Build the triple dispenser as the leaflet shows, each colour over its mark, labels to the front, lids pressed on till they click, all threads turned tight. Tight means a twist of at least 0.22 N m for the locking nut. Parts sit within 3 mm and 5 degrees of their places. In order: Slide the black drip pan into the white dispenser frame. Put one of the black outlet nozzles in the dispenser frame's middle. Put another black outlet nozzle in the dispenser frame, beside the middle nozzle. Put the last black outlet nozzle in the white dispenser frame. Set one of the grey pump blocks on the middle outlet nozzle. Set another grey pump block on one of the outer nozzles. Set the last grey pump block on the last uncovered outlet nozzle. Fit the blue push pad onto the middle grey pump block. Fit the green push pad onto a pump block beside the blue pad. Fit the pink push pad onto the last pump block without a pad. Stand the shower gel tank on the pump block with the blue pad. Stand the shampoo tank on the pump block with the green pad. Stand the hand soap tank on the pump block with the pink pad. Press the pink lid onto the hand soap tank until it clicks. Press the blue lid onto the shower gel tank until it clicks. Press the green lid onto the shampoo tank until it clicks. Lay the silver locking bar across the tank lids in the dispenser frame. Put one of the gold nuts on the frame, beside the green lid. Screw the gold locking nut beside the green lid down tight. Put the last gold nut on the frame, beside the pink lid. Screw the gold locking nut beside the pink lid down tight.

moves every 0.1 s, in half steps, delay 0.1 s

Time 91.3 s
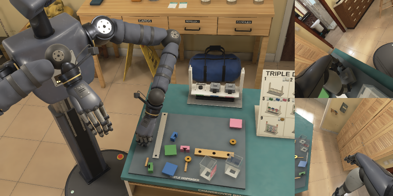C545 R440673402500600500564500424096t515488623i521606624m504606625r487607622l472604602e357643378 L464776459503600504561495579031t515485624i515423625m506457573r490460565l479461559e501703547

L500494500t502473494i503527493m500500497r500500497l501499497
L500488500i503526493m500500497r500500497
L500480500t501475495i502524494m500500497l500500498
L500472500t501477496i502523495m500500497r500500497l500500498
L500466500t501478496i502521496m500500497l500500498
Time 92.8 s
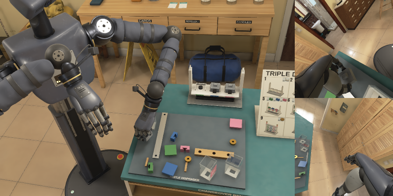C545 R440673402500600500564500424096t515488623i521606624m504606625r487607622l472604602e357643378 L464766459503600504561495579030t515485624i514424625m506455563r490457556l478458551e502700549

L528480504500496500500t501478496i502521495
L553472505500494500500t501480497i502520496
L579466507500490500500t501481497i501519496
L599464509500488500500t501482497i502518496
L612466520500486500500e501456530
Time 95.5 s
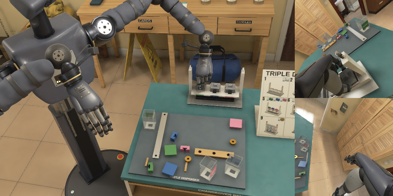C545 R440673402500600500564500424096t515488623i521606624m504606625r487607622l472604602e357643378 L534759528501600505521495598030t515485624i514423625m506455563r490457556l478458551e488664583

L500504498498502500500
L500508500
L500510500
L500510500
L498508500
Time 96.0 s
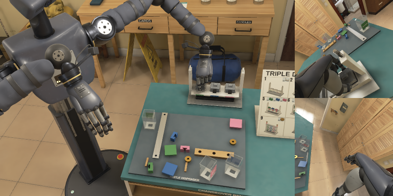C545 R440673402500600500564500424096t515488623i521606624m504606625r487607622l472604602e358643378 L534760528501600504522496597030t515485624i514423625m506455563r490457556l478458551e489665583

L498508500
L498508500
L500510500
L500508500t500482497
hold
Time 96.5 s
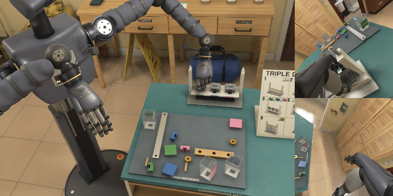C545 R440673402500600500564500424096t515488623i521606624m504606625r487607622l472604602e357643378 L534763528501600504522496597030t515485624i514423625m506455563r490457556l478458551e489666582

Lt500480497i503519497
hold
hold
L500502500t500490499i500510499
L500500500t501500500i499500500
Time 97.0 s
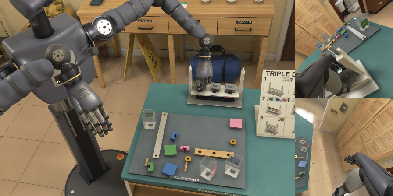C545 R440673402500600500564500424096t515488623i521606624m504606625r487607622l472604602e357643378 L534763528501600504522496598030t515485624i516423626m506455563r490457556l478458551e489666582

Lt500502500i499499500
L500498500t500503500i500498500
Lt500504500i500497500
L500496500i500496500
L500490500m500500502r500501501l500501501
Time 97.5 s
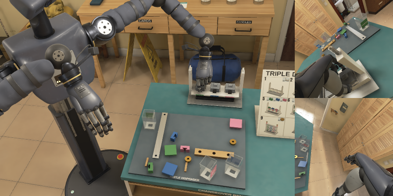C545 R440673402500600500564500424096t515488623i521606624m504606625r487607622l472604602e357643378 L534763528501600504522496597035t515488624i515421626m506455563r490457556l478458551e489666582

L498482498m500501506r500501502l501502503
L497474494t500499500r500502506l500502505
L495468488t500499500m500500506r500501504
L490472473500502500500m500500506r500503504
L482482453t500496500i500503500m500500505r500501505l501500504
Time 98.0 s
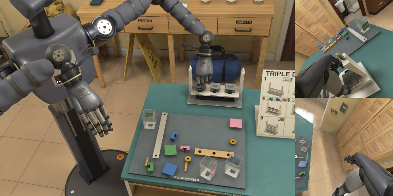C545 R440673402500600500564500424096t515488623i521606624m504606625r487607622l472604602e357643378 L533757527501600504522496597038t515489624i514417626m506456569r490459561l478461555e488664583

L472502432498504500500t501494500i501506500
L465520415498506500500t500497500i500503500
L457528403500506500500t500493499i501507499
L451526398500506500500t500501500i500499500r500500501
L447518394498508500500
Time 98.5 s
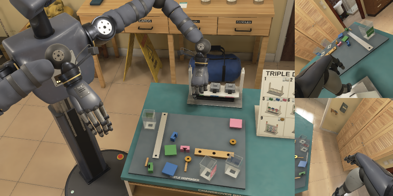C545 R440673402500600500564500424096t515488623i521606624m504606625r487607622l472604602e358643378 L525759508501600503526496597030t515484624i515422625m506456574r490460566l479461559e491669580

L443510395496510500500
L441506397496512500500
L437508401498514500500e526546452
L436516407498516500500e525546446
L438520413496516500500e521546446
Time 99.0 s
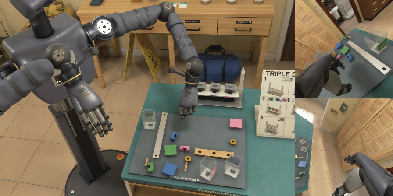C545 R440673402500600500564500424096t515488623i521606624m504606625r487607622l472604602e358643378 L510762480500600502535498593032t515486624i515421626m506456574r490460566l479461559e498682569

L446524430496514502500e516542450
L455522448498512500500
L471518468498508500500
L483512483498504500500
L493506493
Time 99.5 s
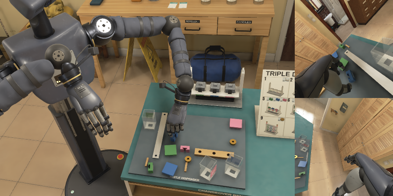C545 R440673402500600500564500424096t515488623i521606624m504606625r487607622l472604602e358642378 L497768463500600500546500589032t515486624i515421626m506456574r490460566l479461559e502692557

L498502498
hold
hold
L500506502
L500514502
L500524502502502500500
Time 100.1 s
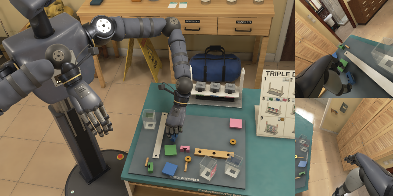C545 R440673402500600500564500424096t515488623i521606624m504606625r487607622l472604602e357643378 L496769462500600499547501588032t515486624i515421626m506456574r490460566l479461559e502693556

L500532500
L500528500
L500520500
L500508500
hold
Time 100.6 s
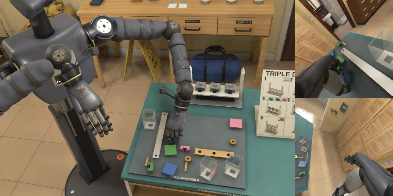C545 R440673402500600500564500424096t515488623i521606624m504606625r487607622l472604602e357643378 L496776463500600500548500588032t515486624i515421626m506456574r490460566l479461559e502696554

L500500500
L500500500t500496500i500504500
Lt500495500i500505500
Lt500495500i500506500
Lt500496500i500506500
Lt500496500i500506500
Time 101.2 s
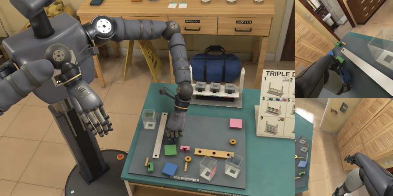C545 R440673402500600500564500424096t515488623i521606624m504606625r487607622l472604602e357643378 L496776463500600500548500588026t515482624i515425626m506456574r490460566l479461559e502696554

Lt500496500
Lt500495499i501507498
Lt501483496i502518495m500500498r500500497l500500498
Lt502473492i504528491m500500497
L500496500t503470491i504528490m500500497r500500497l501500497
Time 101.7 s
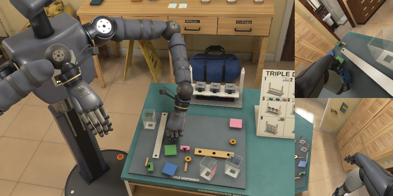C545 R440673402500600500564500424096t515488623i521606624m504606625r487607622l472604602e357643378 L496776463500600500548500588021t515479624i515430625m506456573r490460565l479461558e502696554

L500488500t503470491i504529490m500500497r500500497
L500478500t503471491i504528490m500500497r500500497l501499498
L500470500t503473492i504527491m500500497r500500497l500500498
L498466500t502475493i504524492m500500497r500500497l500500498
L500468500t502478494i501523493m500500497l500500498
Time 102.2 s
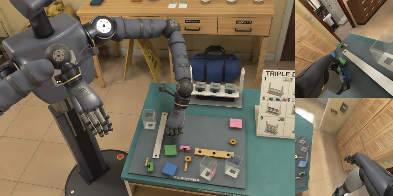C545 R440673402500600500564500424096t515488623i521606624m504606625r487607622l472604602e358643378 L496771463500600500548500588021t515478624i517430625m506456568r490460561l479460555e502694555

L500474500t502479494i501522493m500500497r500499497l500499498
L500482500t502479495i501521494m500500497l500499498
Lt502480495i502520494l500499498
L500498500i502519495m500499498r499499499
Lt502481496l500499499
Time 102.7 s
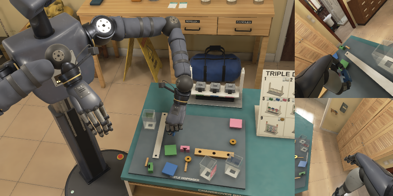C545 R440673402500600500564500424096t515488623i521606624m504606625r487607622l472604602e357643378 L496766463500600500548500588021t515479624i515430625m506456564r491459557l479459552e502692557

hold
L500498502500498500500t502480495r500499499
L505494506500494500500
L511488513500488500500
L524478526500476500500
L540468541500464500500t501479495i503521494r500499499
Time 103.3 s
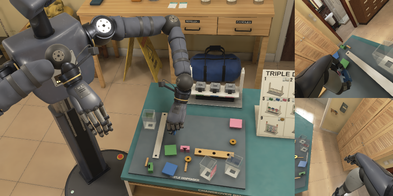C545 R440673402500600500564500424096t515488623i521606624m504606625r487607622l472604602e357643378 L497765464500600500543500590022t516479624i515430625m506455563r490458556l478458551e502691558

L553460554500450500500
L562460563500440500500
L566468569500436500500
L568478570500434500500
L568490570502434500500
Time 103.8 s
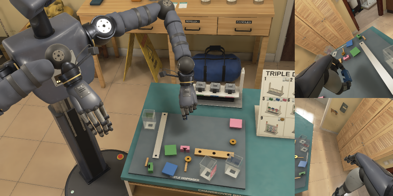C545 R440673402500600500565500424096t515488623i521606624m504606625r487607622l472604602e357643378 L512756479500600500498500600021t516479624i515430625m506455563r490457556l478458551e496677573

L568496568502434500500
L566500569500432500500
L566500569500432500500
L566500569502432500500
L566500567502432500500
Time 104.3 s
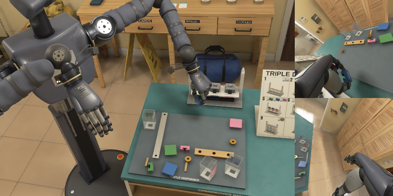C545 R440673402500600500564500424096t515488623i521606624m504606625r487607622l472604602e357643378 L530755497499600500440499580021t516479624i515430625m506455563r490457556l478458551e490667581

L564502563500434498500
L557504557500438500500
L548504548500448500500
L537504537502460500500
L522504524502474500500
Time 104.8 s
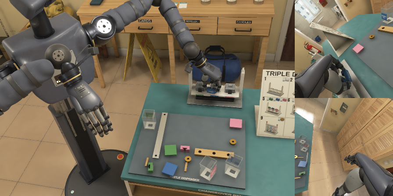C545 R440673402500600500564500424096t515488623i521606624m504606625r487607622l472604602e357643378 L546755513499600500406499535021t516479624i515430625m506455563r490457556l478458551e489666582

L513502515500484500500
hold
hold
hold
L500500500
L500502500502500498500
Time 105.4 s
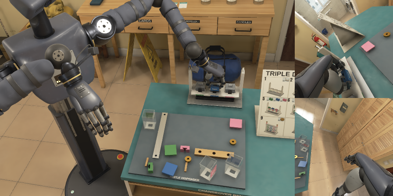C545 R440673402500600500564500424096t515488623i521606624m504606625r487607622l472604602e357643378 L550756517499600501402499522021t516479624i515430625m506455563r490457556l478458551e490667582

L500504502
L500508502500500500500
L500510500
L498510500
L498510500
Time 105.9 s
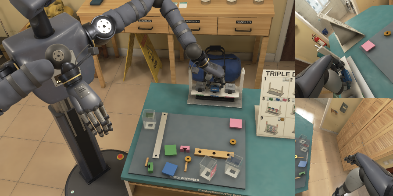C545 R440673402500600500564500424096t515488623i521606624m504606625r487607622l472604602e357643378 L550757517499600501402499521021t516479624i515430625m506455563r490457556l478458551e490667581

L500512502
L500514502
L500500502
Lt500479494
hold
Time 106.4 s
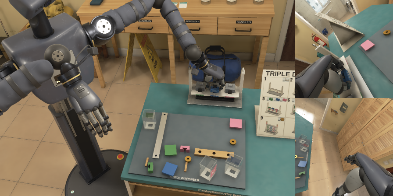C545 R440673402500600500564500424096t515488623i521606624m504606625r487607622l472604602e357643378 L550759517499600501402499522021t516479624i515430625m506455563r490457556l478458551e490668581

hold
hold
hold
L500498502t502477495i504522494
L500496502
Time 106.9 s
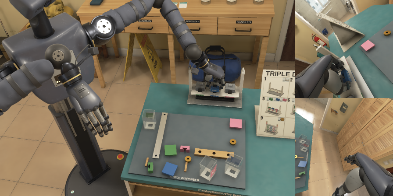C545 R440673402500600500564500424096t515488623i521606624m504606625r487607622l472604602e358643378 L550758517499600501402499521021t514479624i515430625m506455563r490457556l478458551e490668581

L500492502
L500488500
L498488500t502480495i502521494
Lt502481495i501519494
L500496500t502482496i501519495
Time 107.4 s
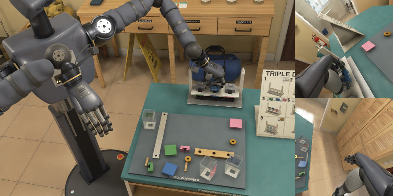C545 R440673402500600500564500424096t515488623i521606624m504606625r487607622l472604602e358643378 L550756517499600501402499521021t514479624i517430626m506455563r490457556l478458551e490667582

Li501518495
Lt502480495i502519495
Lt502481495
L500500500498500500500
L500502502490496501500
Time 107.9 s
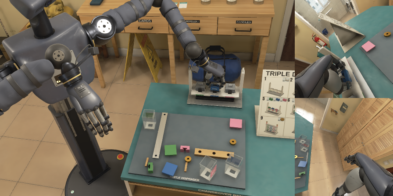C545 R440673402500600500564500424096t515488623i521606624m504606625r487607622l472604602e357643378 L550756517499600501402499522021t515479624i515430625m506455563r490457556l478458551e489666582

L498504504482494502500
L498506504486496501500t502479495i502520494
L500510502
L500510498i503521494
L500510498
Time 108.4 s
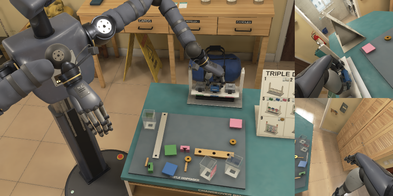C545 R440673402500600500564500424096t515488623i521606624m504606625r487607622l472604602e357643378 L550758518499600492402500519021t515479624i514430625m506455563r490457556l478458551e489665583

L500508500
L500508502
L498508502
L498510500
L500510500
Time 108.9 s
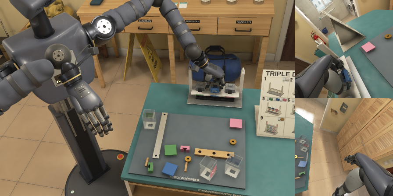C545 R440673402500600500564500424096t515488623i521606624m504606625r487607622l472604602e357643378 L550760518499600492402500519021t515479624i515430625m506455563r490457556l478458551e489666582

L500508500
L500508500
L500510500
L500510500
L500508500
